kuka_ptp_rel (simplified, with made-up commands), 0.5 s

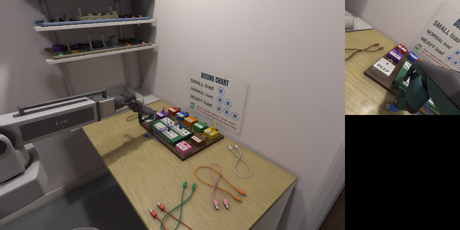R joints -5 83 62 -3 -45 15, 703 72 89, 2 11 -99, 99 -11 1, 8, tips 17 29 104, 18 67 106, 7 36 87, -8 31 78, -18 32 70. Torso joints 702. Base. Camera 127 -765 693, 60 63 -49, 71 -70 -3

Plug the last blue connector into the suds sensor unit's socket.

PTP_REL {A1 8.76, A2 -4.22, A3 -28.5, A4 23.54, A5 4.75, A6 -11.40}
GRIP(7.8)
SET_little({little_x -0.2, little_y -0.1, little_z 0.9})
